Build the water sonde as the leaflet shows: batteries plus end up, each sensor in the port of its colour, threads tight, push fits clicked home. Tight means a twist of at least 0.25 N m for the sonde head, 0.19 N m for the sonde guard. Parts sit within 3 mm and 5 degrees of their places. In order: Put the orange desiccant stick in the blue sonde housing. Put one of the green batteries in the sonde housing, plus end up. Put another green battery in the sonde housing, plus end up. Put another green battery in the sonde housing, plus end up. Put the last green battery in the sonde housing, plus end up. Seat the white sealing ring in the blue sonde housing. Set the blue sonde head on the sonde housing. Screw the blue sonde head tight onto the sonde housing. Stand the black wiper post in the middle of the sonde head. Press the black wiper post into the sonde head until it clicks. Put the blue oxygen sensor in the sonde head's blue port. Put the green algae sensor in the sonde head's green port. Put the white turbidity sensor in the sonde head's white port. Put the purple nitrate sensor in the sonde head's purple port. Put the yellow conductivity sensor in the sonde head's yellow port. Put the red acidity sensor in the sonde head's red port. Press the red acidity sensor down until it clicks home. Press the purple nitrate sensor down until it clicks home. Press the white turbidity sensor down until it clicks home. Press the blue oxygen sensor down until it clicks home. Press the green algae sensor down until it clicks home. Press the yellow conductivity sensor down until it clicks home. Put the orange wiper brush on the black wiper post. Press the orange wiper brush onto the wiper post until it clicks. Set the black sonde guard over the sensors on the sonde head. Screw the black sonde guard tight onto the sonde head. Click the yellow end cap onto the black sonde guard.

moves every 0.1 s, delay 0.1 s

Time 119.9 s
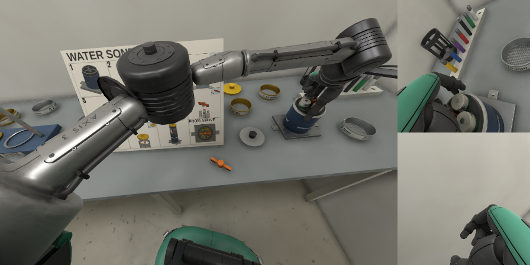C551 R542425313513582556518442579017t515524624i515570626m506543574r490540566l478539560e564477258 L584574328499600502435501424091t516506624i524400626m506400625r491460566l479461560e484528296 E513538

hold
Lt499489502
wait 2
L501501501500500500500
Lt498490502
hold
Lr500499500
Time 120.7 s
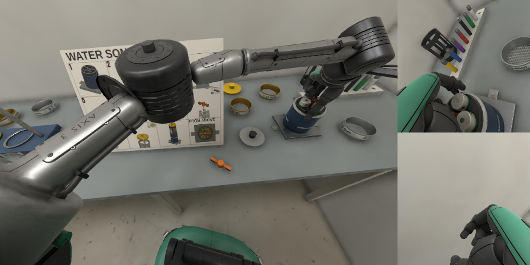C551 R542424313513582556518442580017t515524624i515570626m506543574r490540566l478539560e564477258 L584573327499600503435501424091t515506625i524400626m506400625r490461567l479461560e483528296 E513538

R500500500
L500500501500500500500r501499499
Lt499491501
Lt499492501
Lt499493501
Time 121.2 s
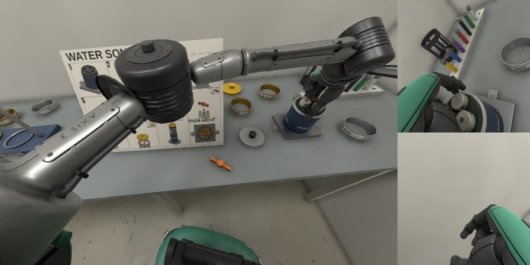C551 R542424313513582556518442580017t515524624i515570626m506543574r490540566l478539560e564477258 L584573327499600502435501424090t515504625i524400626m506400625r491460566l479461560e483528296 E513538

L501502502t499498501i500496499m500496500r499500500
L501507502499499499500t499500500i500495499m500495500
L500508502498499499500t499500500
L500499501t500499500m500498500
L499487501t501500500
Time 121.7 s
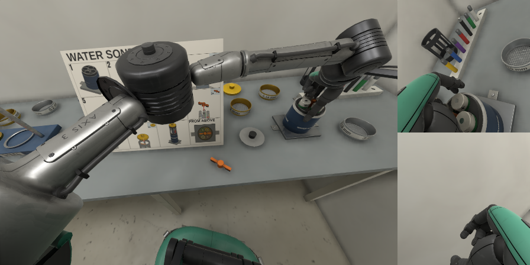C551 R542424313513582556518442579017t515524624i515570626m506543574r490540566l478539560e564477258 L584574328500600502436501423096t514507624i524395624m506395625r490460565l479461560e483528296 E513538

L497474501t500501500
L493467500t500502500
L493470499t500503499e494485502
L495479499t501503499e495484500
L498490499499501500500
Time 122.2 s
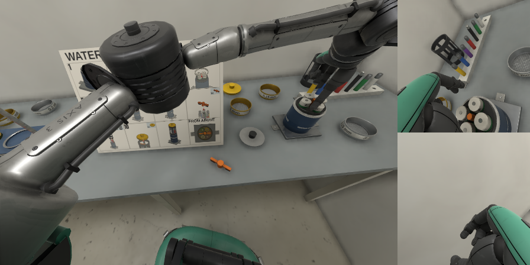C551 R542424313513582556518442580017t515524624i515570626m506543574r490540566l478539560e564477257 L582561327500600501436501423096t515510624i524395624m506395625r490460566l479461560e481521296 E513538

hold
hold
hold
Lt500492501i500504501m500504500
L500503500t500486501i500509501m500509500
L500505500t499487501i500513501m500512500
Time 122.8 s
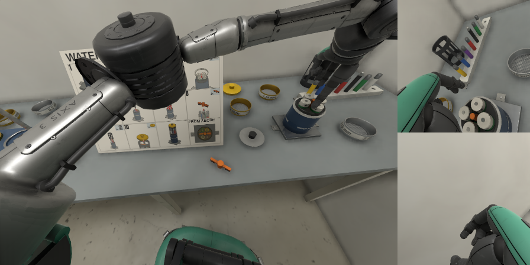C551 R542425313513582556518442580017t515524624i515570626m506543574r490540566l478539560e564477258 L581560327500600500435500424096t516509624i524396625m506396625r490460566l479461560e481521296 E513538

L500507501t499495500i500511500m500511500
L500506501t500497500i500503500m500505500
L500506501t500498500m500500499
L500506501t501488500i500503500m500504500r500500499l500500499
L499506501t500499500i500502500m500502500r500499500l500500499
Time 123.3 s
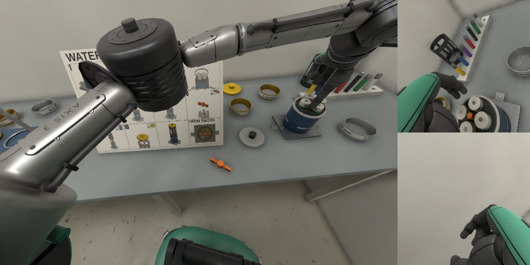C551 R542425313513582556518442580017t515524624i515570626m506543574r490540566l478539560e564477258 L582563328500600500435500424073t515496624i524408626m506408625r490460566l479461560e481523297 E513538

L499506501t500502500l501500500
L500506500r500500501l500500501
L500506500
L500505500
L500504501
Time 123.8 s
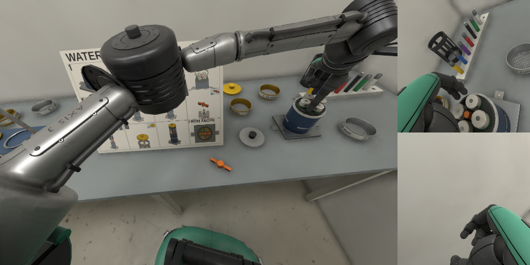C551 R542425313513582556518442580017t515524624i515570626m506543574r490540566l478539560e564477258 L581566328500600500435500424070t515495625i524410626m506411625r490460566l479461560e480524297 E513538

L500502501500499500500t500502500i500499500m500499500
L500502500m500498500
L500503499
L500505499500501500500
L500506500
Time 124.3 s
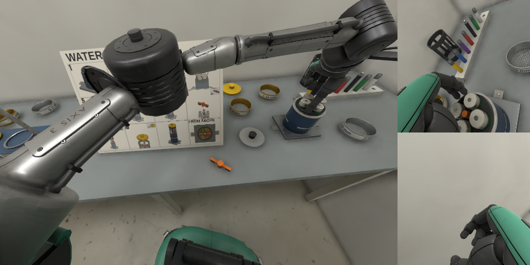C551 R542425313513582556518442580017t515524624i515570626m506543574r490540566l478539560e564477258 L581568328500600500436500423073t515497625i524410626m506409625r490460566l478461560e481525297 E513538

L500506500
L500507500
L500508500
L499508501t500496500m500502500l501500499
L499509500t501488500i499504500m500506500r500500498l501500498
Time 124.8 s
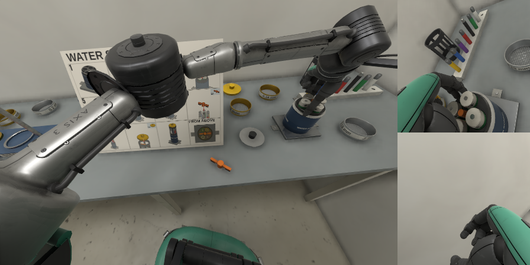C551 R542425313513582556518442580017t515524624i515570626m506543574r490540566l478539560e564477258 L582571328500600500435500424075t515499624i524409626m506409625r490460566l478461560e481526297 E513538

L500510500t501481500i499507500m500509500r500500497l501500497
L500512500t501483500m500508500r500500497
L500515501t501486500i500505500r500500497l501500497
L500517501t501490500i500504500m500506500r500500497
L500519501t501492501i500503501m500505501r500500497l500500498
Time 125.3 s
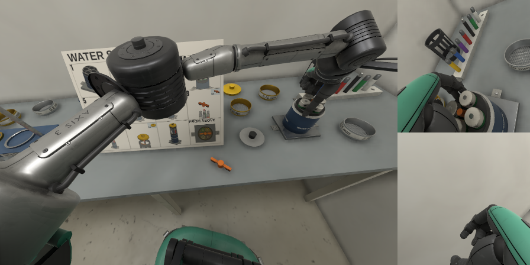C551 R542425313513582556518442579017t515524624i515570626m506543574r490540566l478539560e564478258 L582571329501600501435502424073t515498624i524410625m506410624r490460563l479461557e481527298 E513538

L500520501t501493501i500502500m500504501r500500497l500500498
R503501504 L501502502499500501500r500499498l500499499
L500501501r500498500
Ll500499501
Ll500500501
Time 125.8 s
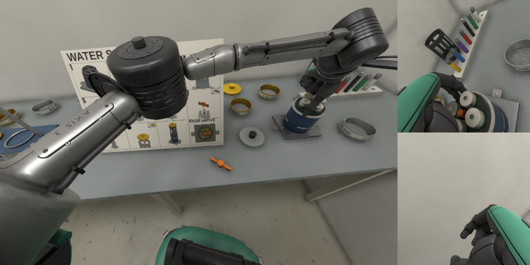C551 R542425313513582556519442580017t515524624i515570626m506543574r490540566l478539560e564477258 L582571328501600501435501424074t515499624i524410625m506411625r490459560l479460554e480527297 E513538

L500503500r500500501
R500500500
L500500500500500500500
hold
hold
